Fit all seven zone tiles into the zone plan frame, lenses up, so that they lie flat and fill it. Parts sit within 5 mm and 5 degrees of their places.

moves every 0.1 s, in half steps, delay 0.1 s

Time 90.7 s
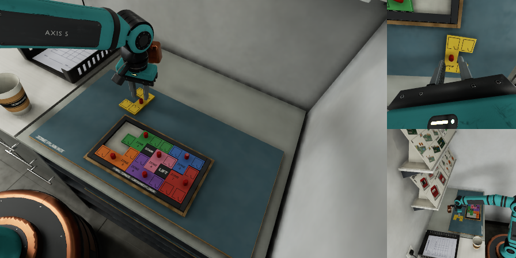C554 R474643377500600500402500520031

R500510500
R500520500
R500532500
R500532500500500500487
R500526500
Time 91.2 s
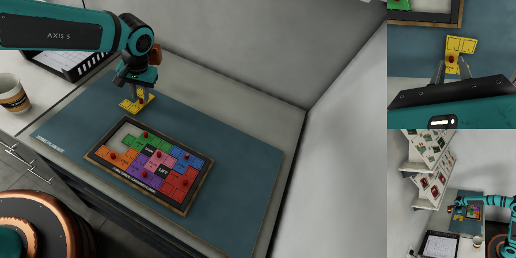C554 R474645377500600500402500520031

R500518498
hold
R498502498
hold
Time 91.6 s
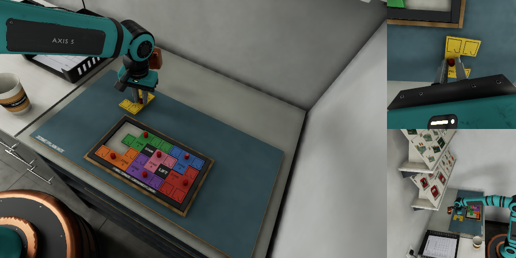C554 R474649377500600500402500520018

R498498500500500500482
hold
hold
hold
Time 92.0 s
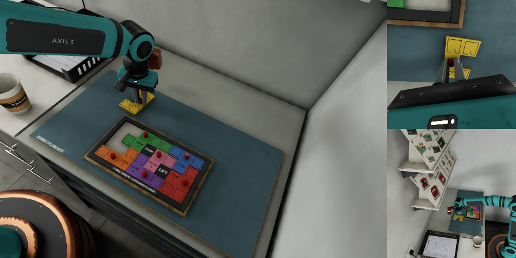C554 R474649377500600500402500520013

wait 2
R500484498
R500468498500502500500
R497446496500508500500
R496432491500520500500
R492434481500542500500
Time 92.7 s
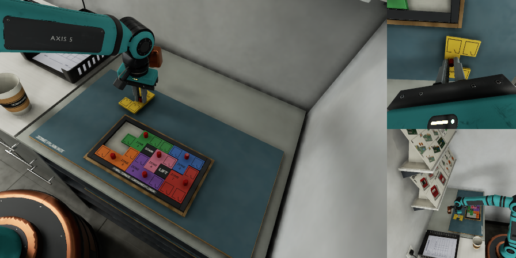C554 R474646377500600500402500521013

R489446472500566500500
R486466460500594500500
R483484453500616500500
R482494446500632500500
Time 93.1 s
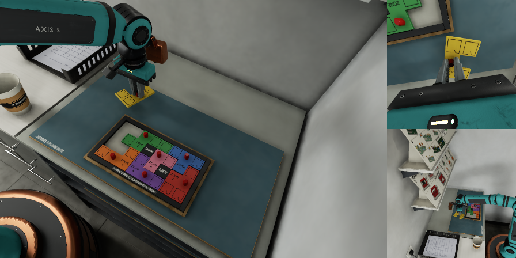C554 R473637374500600500412500548013

R480496442499638498500
R479496442498640499500
R481496442498642499500
R480498442500642500500
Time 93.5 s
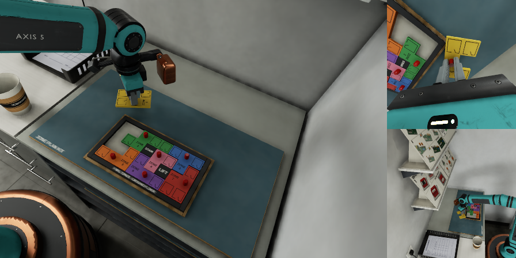C554 R470637365500600500467500594013

R480498442500642500500
R479498443500642500500
R480498443498642500500
R480496443498642501500
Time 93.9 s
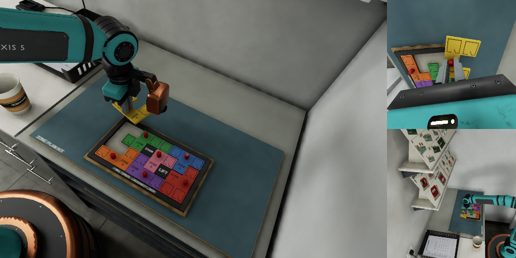C554 R468637357500600501533499594013

R481498442498642501500
R480500445500634500500
R481506451500620500500
R486514460500596500500
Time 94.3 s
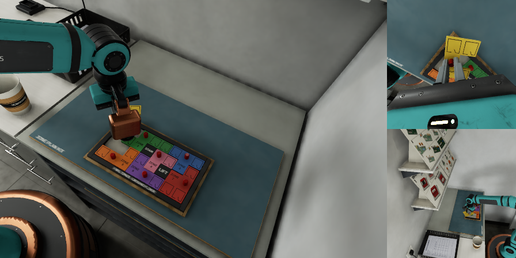C554 R465637347500600500593500537013

R490522471500570500500
R493530483500542500500
R496532490
R498528496500508500500
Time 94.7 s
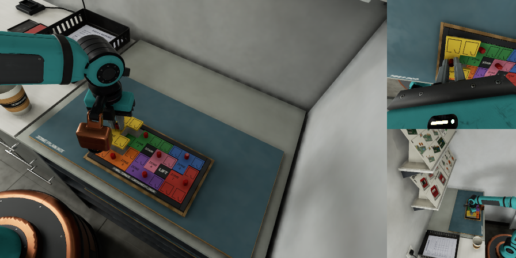C554 R463640342500600500600500492013

R498522498
hold
hold
R500500498
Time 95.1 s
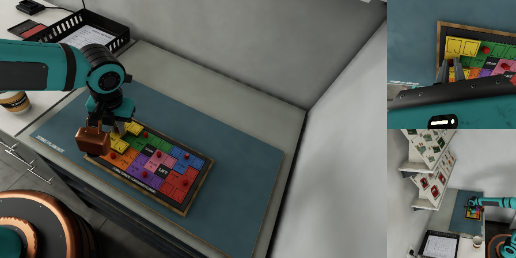C554 R463644342500600500599500489013

hold
hold
hold
R498498500
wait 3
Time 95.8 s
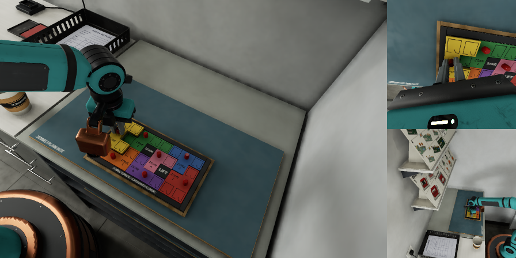C554 R463645342500600500599500489013

hold
R500500500
R500502500
R500506500
R498508498
R498510498
R498512498
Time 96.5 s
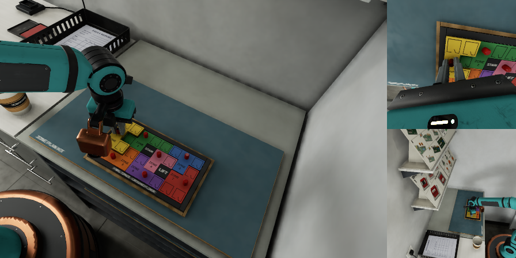C554 R463646342500600500599500489013

R498510498
hold
R498502498
hold
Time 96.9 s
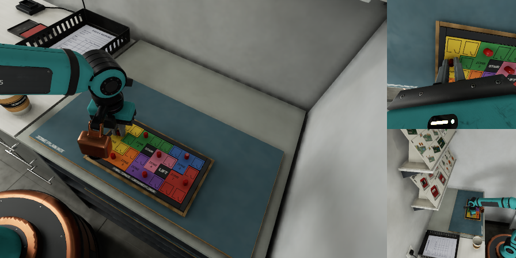C554 R463648342500600500599500489013

hold
hold
R500498500500500500514
R500498500500500500512
hold
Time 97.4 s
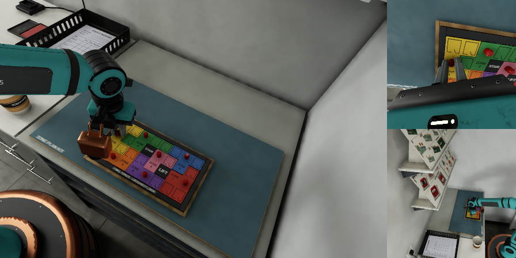C554 R463648342500600500599500489025

hold
R498496498
R498484498
R498466498
R498438500
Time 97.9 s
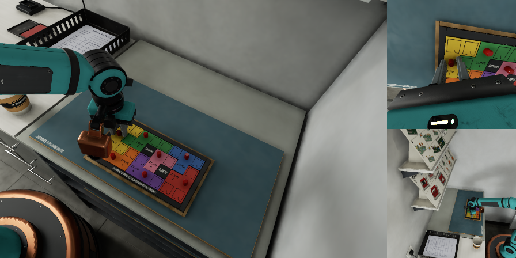C554 R463647342500600500599500489025

R498412500500500500525
R500386500
R500372498500500500540
R500368498500500500529
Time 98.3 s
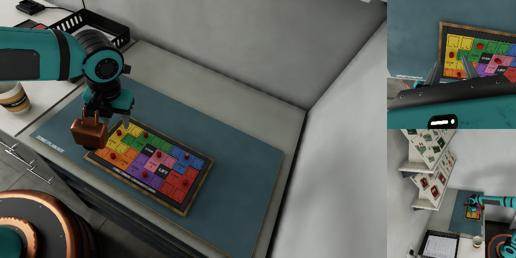C554 R463636342500600500599500489048

R498378498
R498400500
R498426500
R498454500
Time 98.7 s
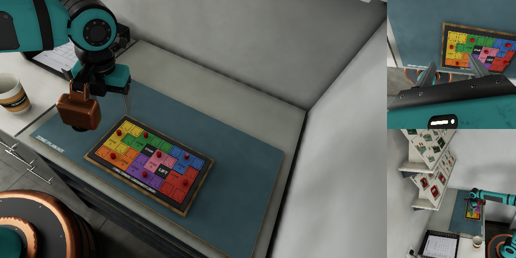C554 R463616342500600500599500489077

hold
hold
hold
hold
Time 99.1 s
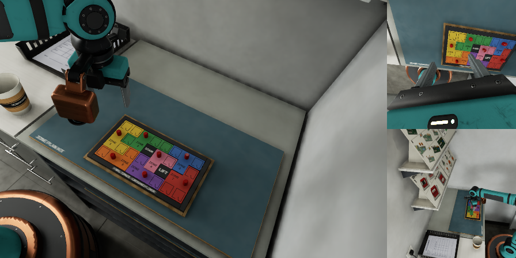C554 R463612342500600500599500489077

hold
hold
hold
hold
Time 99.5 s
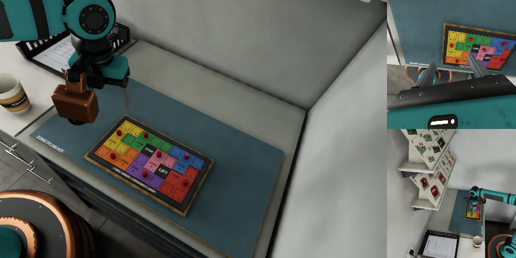C554 R463612342500600500599500489077

hold
hold
hold
hold
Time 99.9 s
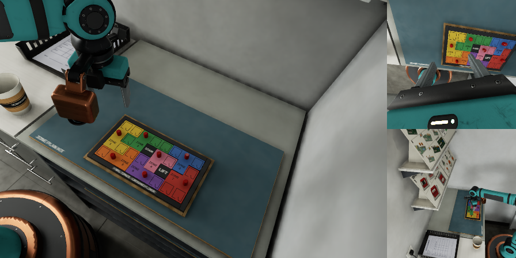C554 R463612342500600500599500489077

done
